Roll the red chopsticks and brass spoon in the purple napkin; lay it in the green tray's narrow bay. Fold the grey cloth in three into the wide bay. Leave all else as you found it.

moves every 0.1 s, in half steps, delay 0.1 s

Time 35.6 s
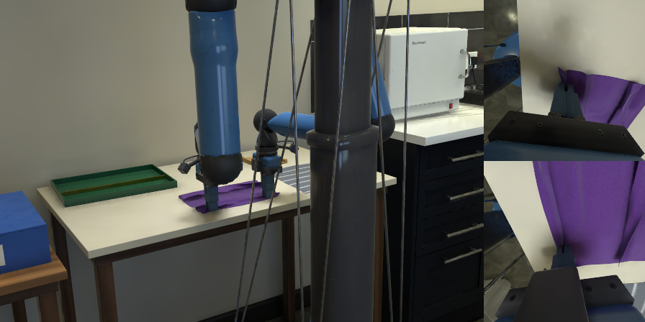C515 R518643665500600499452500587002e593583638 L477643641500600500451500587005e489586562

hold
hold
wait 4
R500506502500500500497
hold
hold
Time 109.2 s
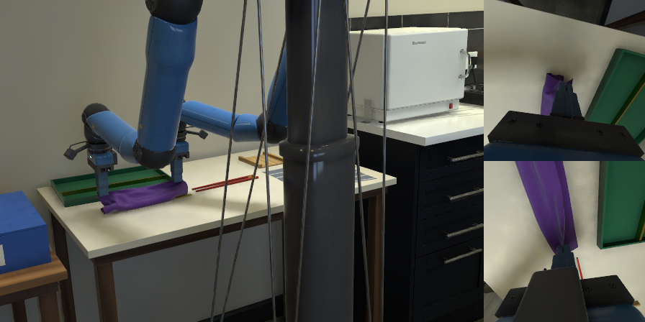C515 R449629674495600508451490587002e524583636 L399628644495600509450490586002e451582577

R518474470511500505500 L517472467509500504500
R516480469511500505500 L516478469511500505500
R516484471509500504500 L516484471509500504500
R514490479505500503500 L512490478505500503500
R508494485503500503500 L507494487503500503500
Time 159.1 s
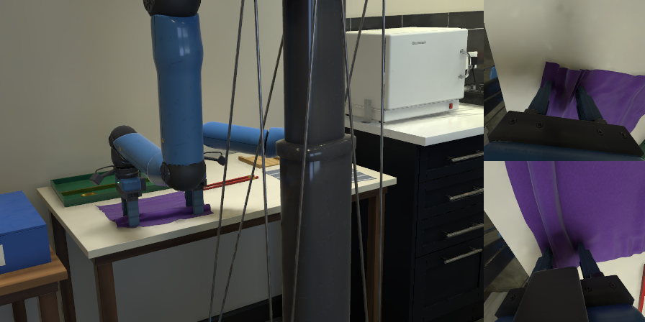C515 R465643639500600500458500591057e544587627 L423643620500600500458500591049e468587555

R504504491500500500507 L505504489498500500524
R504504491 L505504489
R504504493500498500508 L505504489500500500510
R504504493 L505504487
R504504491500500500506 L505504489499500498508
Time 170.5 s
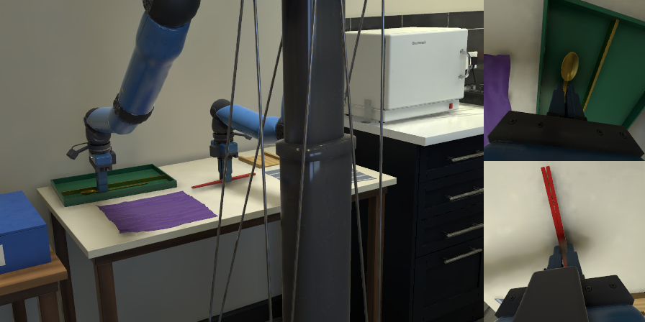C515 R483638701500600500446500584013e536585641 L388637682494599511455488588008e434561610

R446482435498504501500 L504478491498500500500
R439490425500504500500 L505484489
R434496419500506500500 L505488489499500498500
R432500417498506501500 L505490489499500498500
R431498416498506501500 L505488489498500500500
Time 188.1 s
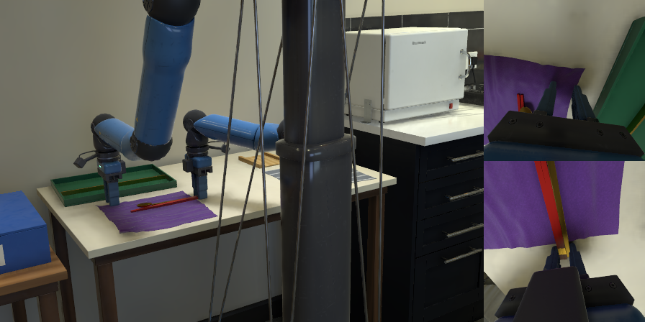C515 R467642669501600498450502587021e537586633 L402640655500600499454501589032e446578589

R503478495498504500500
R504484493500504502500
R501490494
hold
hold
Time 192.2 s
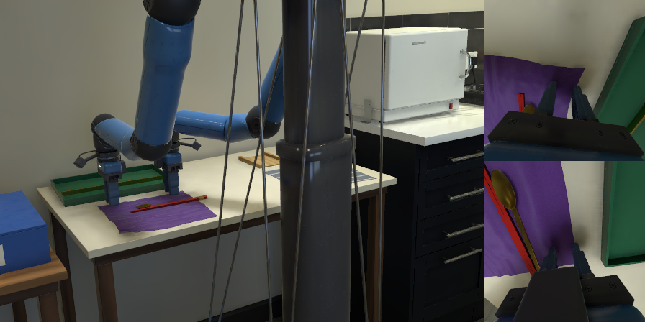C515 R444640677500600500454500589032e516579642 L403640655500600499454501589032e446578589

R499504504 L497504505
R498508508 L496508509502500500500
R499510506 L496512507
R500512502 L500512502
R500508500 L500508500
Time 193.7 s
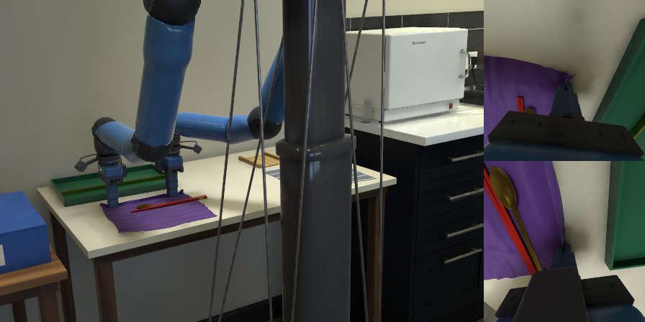C515 R444643675500600500454500589004e516580641 L403643654500600500454500589003e447579587

R506506493 L504504493
R505506495
R505506497500500500495 L501504496
hold
R502506499
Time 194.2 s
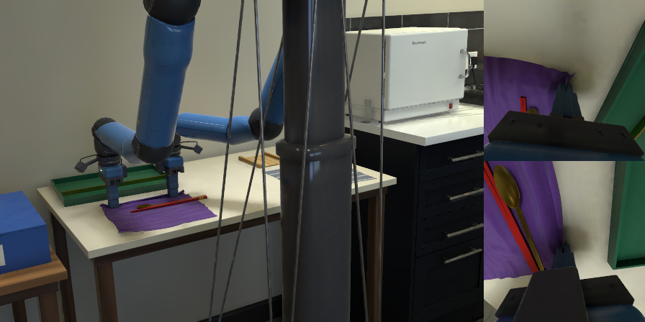C515 R445643674500600500454499589002e518580641 L403643653500600501454499589002e447580586

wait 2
R505500497500500498500 L501498496500500502500
R505492495504500501500 L502492492503500503500
R507482489513500505500 L505482489513500507500
R513474483520500509500 L506474483520500511500
R517472473530500514500 L511474472529500516500
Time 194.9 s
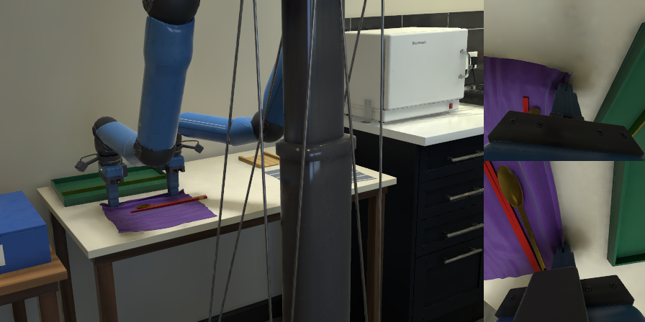C515 R445641673498600505454495589002e521582638 L404641652498600505454494589002e450582582

R521476468537500518500 L517478465536500520500
R522486462542500521500 L519488459540500522500
R522498460542500521500 L519498457542498523500
R522508464535500517500 L518506461536498520500
R518512470528500513500 L514510469527500515500
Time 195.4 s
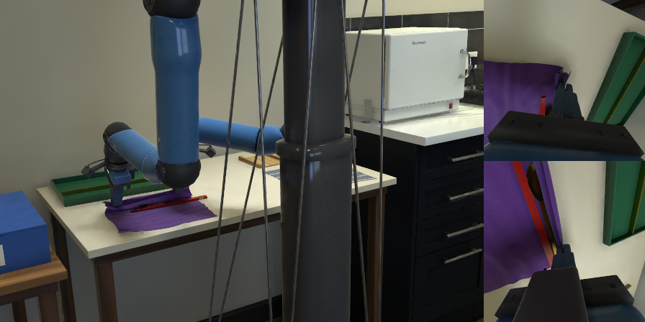C515 R451636664481591538458458580002e540587627 L409636642481591537458458580002e467588556

R512512478516500508500 L510512478518500511500
R507510487509500504500 L506510485509500506500
R503508495 L502506492503500503500
R502504499
hold
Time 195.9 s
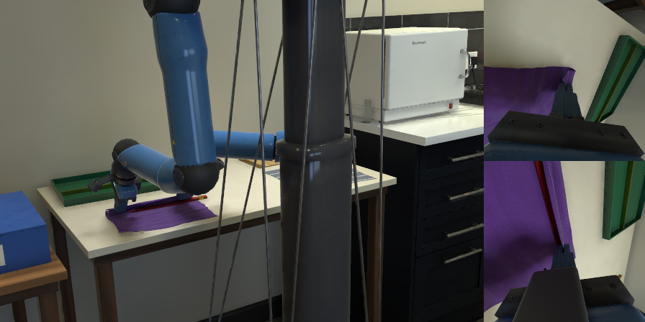C515 R453638659474582551462443573002e549588626 L412639637473582550462443573002e477586544

L498500500
R502500500500502500510 L498500500500500500510
R502498500500502500507 L498498500500500500507
R502498500500500500514 L498498500500500500513
R500500498 L500496500
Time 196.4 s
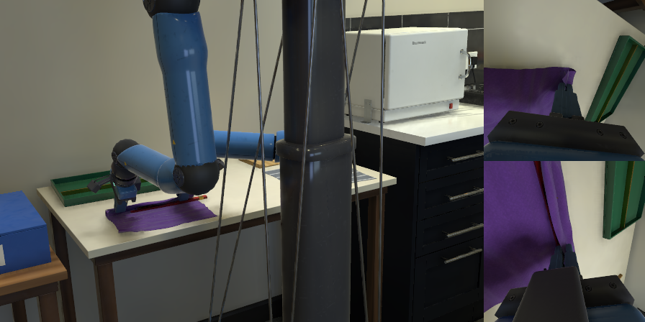C515 R454638659474582551462443573011e549588626 L411638637474582550462443573002e477586545

R501502496500500500516 L503496497500500500522
R504500491498500500500 L507498489498500500500
R511496482495500497523 L509498482495500497517
R517490467487500493500 L516492469487500493500
R522484454480500491500 L523484456480500489500
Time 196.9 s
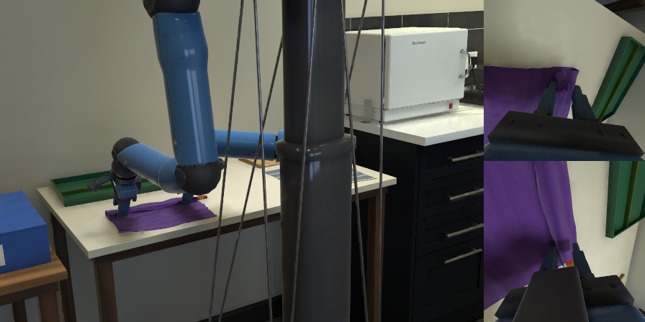C515 R455638655476584548461446575032e550588626 L413638633475584548461446575032e478586544

R529484443470500486500 L529484443471500484500
R533486434466500481500 L534488432463500482500
R538496425462500480500 L538496425462500480500
R539506419460500479500 L541506422460500479500
R535516428464500480500 L537518429463500482500
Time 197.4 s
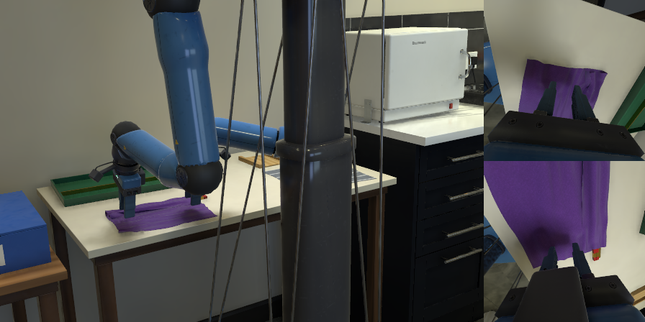C515 R465635638490597520455477587032e550588626 L422635616490597520455477586032e479586543

R526524445471500484500 L528524445471500484500
R517524467480500489500 L516524469480500489500
R506518485487500495500 L507518487487500495500
R501510496 L503510497
hold
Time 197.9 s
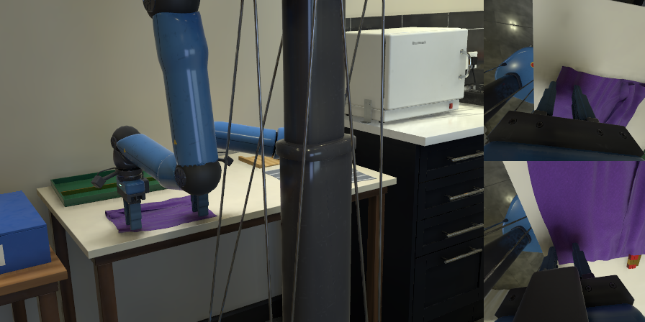C515 R470640627500600500454500589032e549588626 L427640606500600500454500589032e478586544

hold
hold
R498502501 L496504509500500498500
R495506503 L491508518
R497512503 L493512513
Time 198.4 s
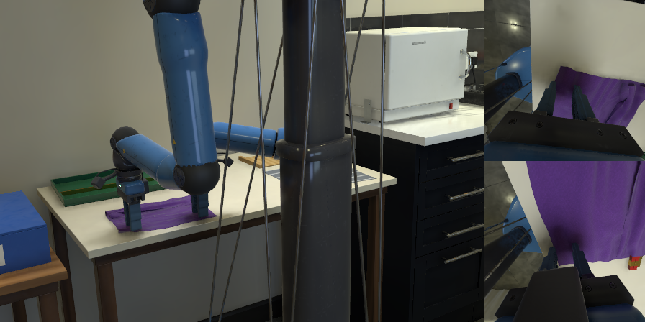C515 R469641627500600500454500589032e549588626 L426641608500600500454500589032e476587546

R500516502 L497514505
hold
R500504500500500500490 L500504500500500500490
R500506502500500498490 L500504502500500500490
R499506504500500498490 L499504504500500500490
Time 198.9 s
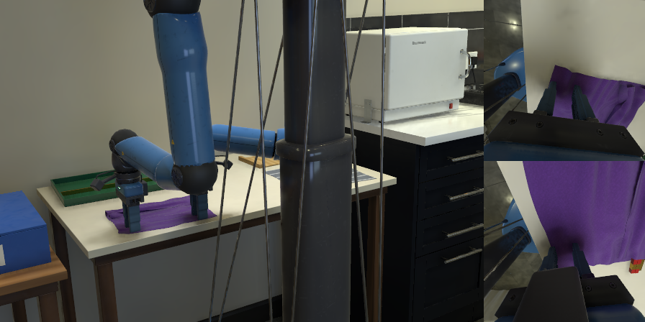C515 R469643628500600500454500589032e548587626 L426643608500600500454500589032e475587546

R497506505 L497504505
R496506509500500500490 L496504507500500500490
R496506509500500500490 L496504509502500500490
R496506509502500500490 L496504509502500500490
R495506511502500500490 L496504509
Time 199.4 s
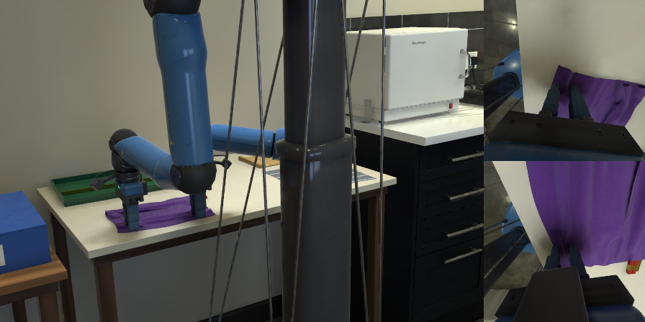C515 R468643629500600500454500589015e548587626 L425643610500600500454500589022e474587547

R495506511500500500493 L496504509
R496506509500500500494 L496504507
L496504507500500500493
R499506504500502498495 L497504505500500500494
L498504501500502500494
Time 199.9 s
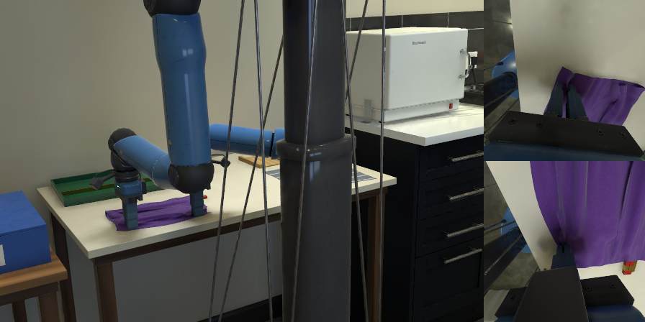C515 R467643631500600500454500589002e547587626 L424643612500600500453500589012e473587549

L500504500500502500494
L500504500500500500495
hold
hold
hold
hold
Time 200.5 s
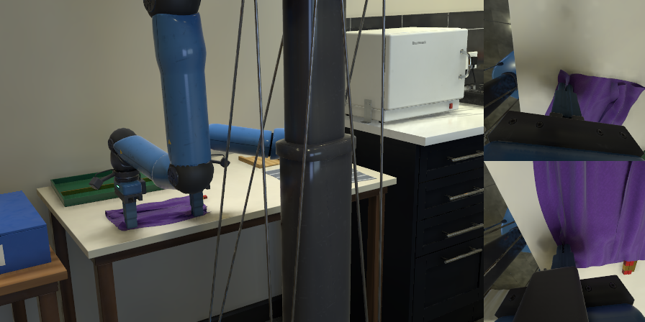C515 R467643631500600500454500589002e546587626 L424643612500600500454500589002e473587549

hold
R500496506502500500500 L497496503502500500500
R498484510503500503500 L494486507504500501500
R494468515507500504500 L493468513505500503500
R490454522509500504500 L489454520509500504500
R486446531511500505500 L484446529511500505500
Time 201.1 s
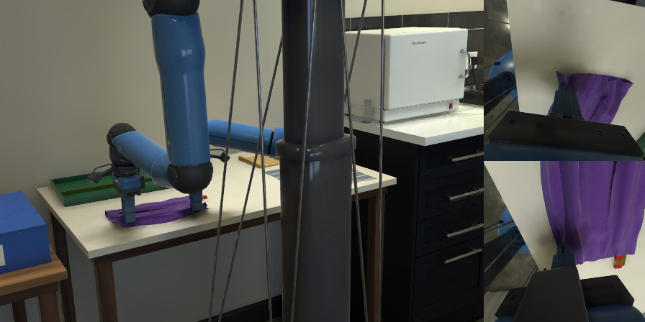C515 R466636634498600504454495589002e546587626 L422636615498600505454495589002e473587550

R482444539513500505500 L480444538513500507500
R476448545513500505500 L474450547513500507500
R472456553511500505500 L472456553511500505500
R471468559507500504500 L471466559507500504500
R468476562 L468478560
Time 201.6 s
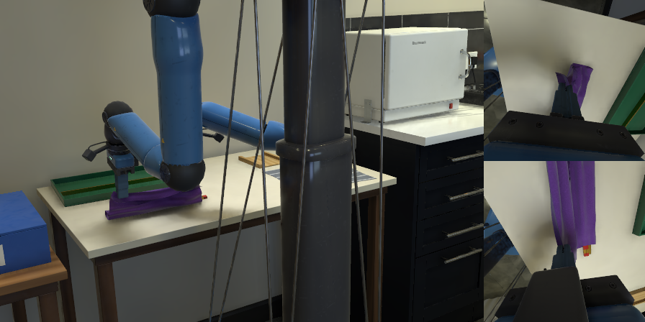C515 R460624646493599514454485588002e541587627 L416624626493599514455484588002e468588555

R467490564500500500500 L468490562498500500500
R467504564495500497500 L467502564495500497500
R470516562491500494500 L468514562491500494500
R471524559487500493500 L469524558487500493500
R473530551485500494500 L473530551485500494500
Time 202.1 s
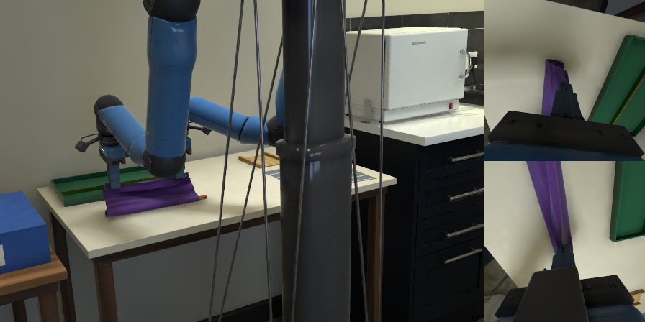C515 R451624663496600509454491588002e529585632 L407624643496600509454490588002e456585573

R477534544485500494500 L477534544485500494500
R482538537485500492500 L482538537485500492500
R486538531485500492500 L485538533485500492500
R487536526487500493500 L487536528487500495500
R488532524489500495500 L488532524489500495500
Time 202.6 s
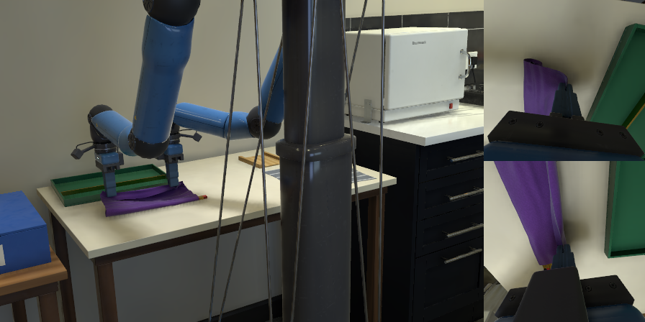C515 R445635674504600494454507588002e516580642 L402635655504600494454507589002e445577590

R492524516491500496500 L492524516493500496500
R496514509 L494514509495500497500
R499504504498500500500
R500500500
hold
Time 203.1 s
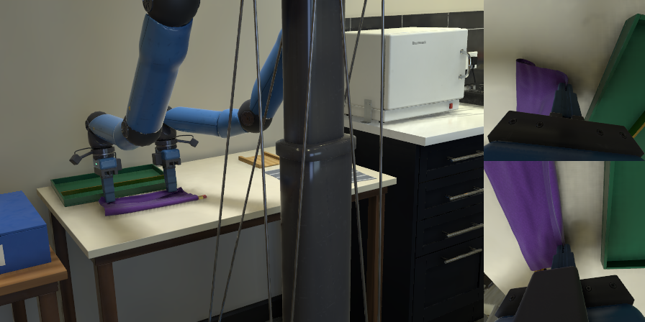C515 R444639678506599488454514588002e510576647 L400640658507599488455514588002e439571599

L500500500
hold
R500500500500500500510 L500500500500500500510
R500498500500500500508 L500498500500500500507
R500498500500500500515 L500498502500498500515
